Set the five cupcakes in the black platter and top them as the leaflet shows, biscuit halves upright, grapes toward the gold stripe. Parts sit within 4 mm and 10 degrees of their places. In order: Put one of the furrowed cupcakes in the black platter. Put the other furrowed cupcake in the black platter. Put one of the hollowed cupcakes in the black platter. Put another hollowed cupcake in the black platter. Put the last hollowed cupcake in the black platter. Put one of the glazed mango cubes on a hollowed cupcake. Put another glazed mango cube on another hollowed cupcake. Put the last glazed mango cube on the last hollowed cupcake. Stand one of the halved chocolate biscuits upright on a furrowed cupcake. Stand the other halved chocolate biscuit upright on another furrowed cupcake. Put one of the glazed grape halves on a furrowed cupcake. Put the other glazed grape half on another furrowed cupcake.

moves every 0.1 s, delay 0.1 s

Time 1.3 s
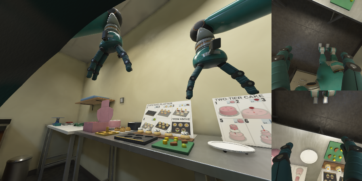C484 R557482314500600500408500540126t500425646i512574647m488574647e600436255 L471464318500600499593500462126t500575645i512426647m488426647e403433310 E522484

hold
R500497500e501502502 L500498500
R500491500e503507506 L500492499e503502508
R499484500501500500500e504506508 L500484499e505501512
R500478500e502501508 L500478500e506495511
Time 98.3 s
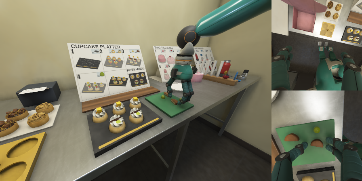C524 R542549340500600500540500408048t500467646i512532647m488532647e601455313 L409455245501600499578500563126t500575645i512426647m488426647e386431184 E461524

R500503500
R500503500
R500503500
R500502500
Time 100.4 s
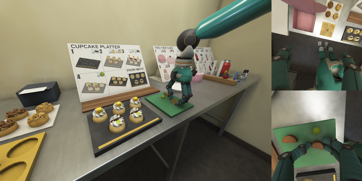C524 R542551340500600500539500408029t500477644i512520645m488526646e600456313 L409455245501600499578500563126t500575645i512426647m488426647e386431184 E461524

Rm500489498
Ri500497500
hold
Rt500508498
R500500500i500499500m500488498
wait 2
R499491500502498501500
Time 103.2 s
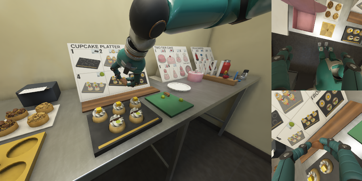C524 R484527340471570565590544493026t500478645i512515645m488526647e569470329 L409455245501600499578500563126t500575645i512426647m488426647e386431184 E461524

B482504512
B467507522
B454509530
B447511535
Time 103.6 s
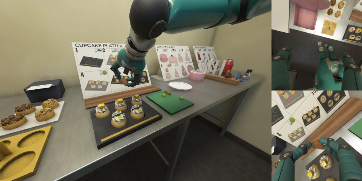C524 R484527340471570565590543493026t500478645i512515645m488526647e569470327 L409455245501600499578500563126t500575645i512426647m488426647e388431179 E461524

B446511535
B451510532
Ri500499499m500486496 B461508526
B476505517
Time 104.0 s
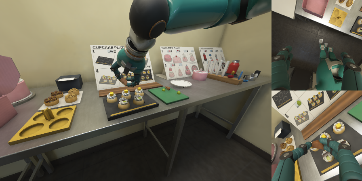C524 R484527340471570565590544493026t500478645i512515645m488526647e568470329 L409455245501600500578500563126t500575645i512426647m488426647e387432182 E461524

B491502507
hold
hold
hold
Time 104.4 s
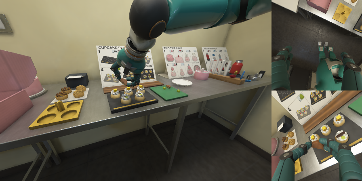C524 R484527340471570565590544493025t500478645i512514644m488525647e569470329 L409455245501600499578500563126t500575645i512426647m488426647e386431184 E461524

R501498498500500500500
hold
hold
R499501501
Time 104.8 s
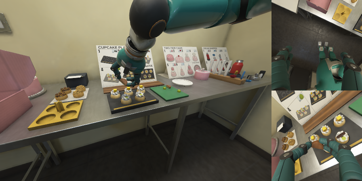C524 R484527340471570565590544493025t500478645i512514644m488525647e569470329 L409455245501600500578500563126t500575645i512426647m488426647e386431184 E461524

hold
hold
R499505505511493497500
R497510512522487493500
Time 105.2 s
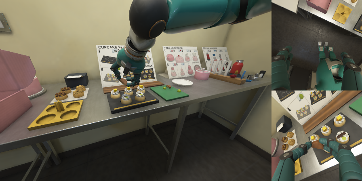C524 R484527341471569566590543494025t500478645i512514644m488525647e568471329 L409455245501600499578500563126t500575645i512426647m488426647e386431184 E461524

R496511514527486490500
R496510513528487490500
R498512506529488489500
R501515499529490488500
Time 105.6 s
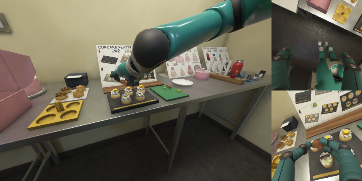C524 R482531347464545582593524527025t500478645i512514644m488525647e565479329 L409455245501600499578500563126t500575645i512426647m488426647e386431184 E461524

R503515492530492487500
R505514488530494487500
R505513485529496487500
R505512485526498488500
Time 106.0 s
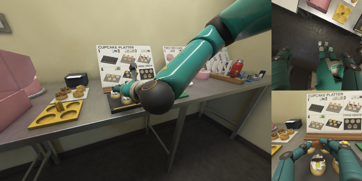C524 R484537343461514591591489541025t500478645i512514644m488525647e556491328 L409455245501600499578500563126t500575645i512426647m488426647e386431184 E461524

R503508490516499493500
hold
R501500501501500500500
hold
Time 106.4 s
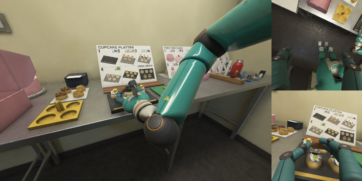C524 R485539340460500592588473538025t500478645i512514644m488525647e553495327 L409455245501600499578500563126t500575645i512426647m488426647e386431184 E461524

R500500500
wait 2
R500501500
R500503500
R500505500500499499500
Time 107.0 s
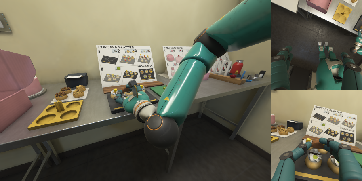C524 R485539340460500592588473538025t500478645i512514644m488525647e553496327 L409455245501600499578500563126t500575645i512426647m488426647e386431184 E461524

R500506500
R500505500500500499500
R499505500
R499505501
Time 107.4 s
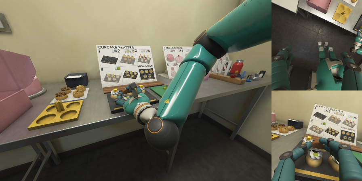C524 R485542340460500591588472539025t500478645i512514644m488525647e552497326 L409455245501600499578500563126t500575645i512426647m488426647e386431184 E461524

R500505500
R501504500
R500503500
R500503500
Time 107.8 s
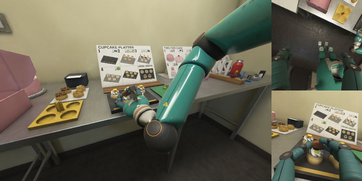C524 R485543340460500591588472539025t500478645i512514644m488525647e552498326 L409455245501600499578500563126t500575645i512426647m488426647e386431184 E461524

R500503500
R500503500
R500503500
R500503500
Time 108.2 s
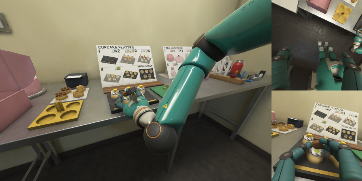C524 R485545340460500591588472539025t500478645i512514644m488525647e552499326 L409455245501600499578500563126t500575645i512426647m488426647e386431184 E461524

R500500500
hold
hold
hold
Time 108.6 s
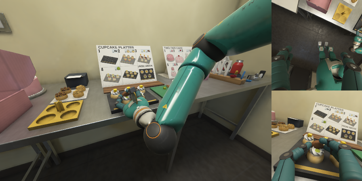C524 R485545340460500591588472539025t500478645i512514644m488525647e552499326 L409455245501600499578500563126t500575645i512426647m488426647e386431184 E461524

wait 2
Rt500506499m500490498
Rt500501500m500498500
Rt500499500i500501500m500501500
Rt500498499i500503500m500502499
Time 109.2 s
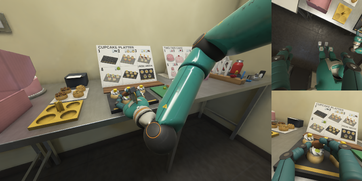C524 R485545340460500591588472539026t500477646i512514644m488526647e552499326 L409455245501600499578500563126t500575645i512426647m488426647e386431184 E461524

Rt500497499i500504500m500503499
Rt500495500i500508501m500505500
Rt500495500i500510502m500503500
Ri500509502m500500501
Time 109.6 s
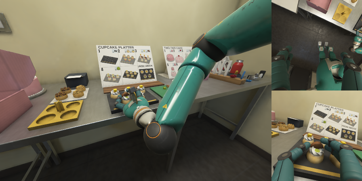C524 R485545340460500591588472539036t500472645i512520644m488530647e552499326 L409455245501600499578500563126t500575645i512426647m488426647e386431184 E461524

Ri500507502m500499500
hold
hold
R501486502498500501500t500497501i500504501m500502500
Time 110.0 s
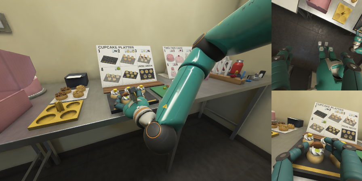C524 R485545340460500591588472539042t500470645i512528646m488529647e552499326 L409455245501600499578500563126t500575645i512426647m488426647e386431184 E461524

R502471507494500503500i500504500
R507462519484501507500
R514461529475503511500t500499500
R523464534470505514500m500501500
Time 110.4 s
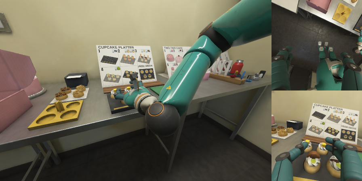C524 R487533346460513591590485541047t500467646i512532647m488531647e564482329 L409455245501600499578500563126t500575645i512426647m488426647e386431184 E461524

R530470535467507515500
R534477534466510514500
R537484532466512513500
R539490531467515512500
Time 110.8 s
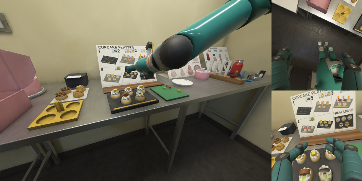C524 R500522360465546581593523527048t500467646i512532647m488532647e589458321 L409455245501600499578500563126t500575645i512426647m488426647e386431184 E461524

R539495530467518511500
R539500529468520509500
R540504527469521508500
R541510526470523506500
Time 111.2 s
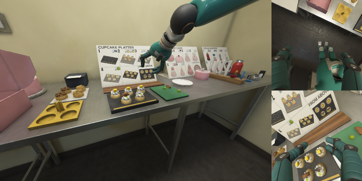C524 R518521372474575561589543485048t500467646i512532647m488532647e599449313 L409455245501600499578500563126t500575645i512426647m488426647e386431184 E461524

R541514524471525504500
R540521521471526501500
R540527520472527499500
R538533517474527497500e476514519
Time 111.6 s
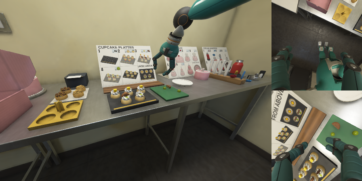C524 R539530382488596527569527433048t500467646i512532647m488532647e595452316 L409455245501600500578500563126t500575645i512426647m488426647e386431184 E461524

R535536514477526495500e472518520
R526533509483521495500e474518517
R519527505488516495500
R510516502494509496500
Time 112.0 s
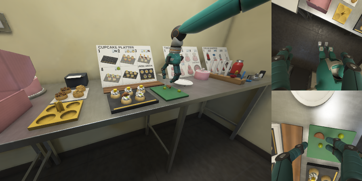C524 R550543385498600503546504411048t500467646i512532647m488532647e585459323 L409455245501600500578500563126t500575645i512426647m488426647e386431184 E461524

R503506500
hold
hold
hold
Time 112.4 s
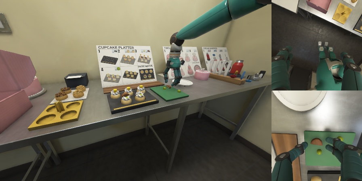C524 R552545386500600500542500409048t500467646i512532647m488532647e584460324 L409455245501600499578500563126t500575645i512426647m488426647e386432184 E461524

hold
R499506501500500501500
R499512500
R499513499
